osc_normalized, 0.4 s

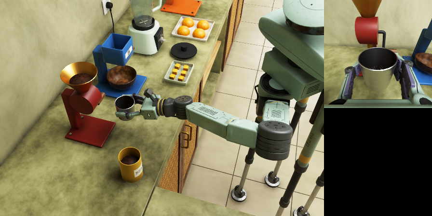R 739 -250 148, 73 -64 -22, -66 -75 0, 70. Camera 984 648 1076, -29 -64 -72, -90 44 -2

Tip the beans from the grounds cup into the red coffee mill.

[-0.075, -0.274, 0.541, -0.120, 0.086, 0.215, -0.08]
